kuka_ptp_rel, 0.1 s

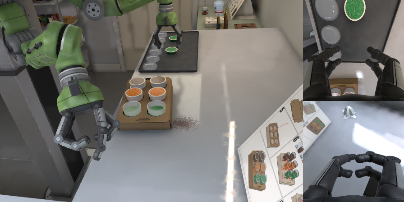R joints 36 -32 52 92 139 83 -91, 410 -528 181, 35 -61 -71, -87 -50 0, 0, tips 0 0 147, 18 11 108, -18 11 108, -18 -11 108. L joints 6 -15 50 74 128 139 -58, 463 234 100, 0 -2 -100, 100 3 0, 66, tips 19 41 146, 18 -41 147, -18 -41 146, -18 41 146. Torso joints 831. Base. Camera 618 -856 545, -20 80 -56, 98 17 -9

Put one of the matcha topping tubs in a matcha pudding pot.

L: PTP_REL {A1 3.43, A2 1.24, A3 -0.89, A4 -1.30, A5 0.98, A6 -1.73, A7 -2.51}
L: GRIP(66.3)
